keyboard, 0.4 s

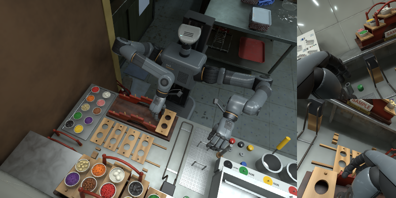R 89 943 499, 17 98 -6, -65 6 -76, 17, tips 17 23 124, 26 70 125, 6 44 75, -13 40 66. L 318 848 313, -38 88 -30, 25 41 88, 36, tips 17 -20 124, 26 -73 125, 6 -73 125, -15 -73 121. Base. Camera 1869, 2 84 55, 100 -3 0

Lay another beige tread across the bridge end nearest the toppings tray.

R> a91 r23 s10 i2 j2 thumb 0 -1 0 L> x1
